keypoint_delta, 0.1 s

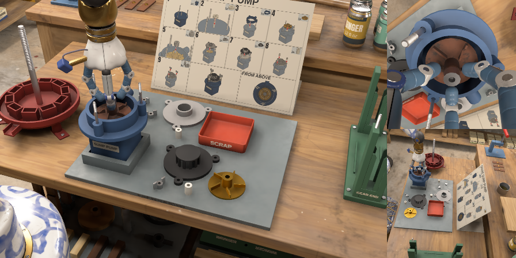R -179 555 815, 1 100 1, -17 -1 98, 32, tips 0 -24 147, 21 12 146, -21 12 146. Base. Camera 1530, 0 62 79, 100 -1 0

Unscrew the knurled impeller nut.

R500500501477500504523501492t500501499i500499500m500500500
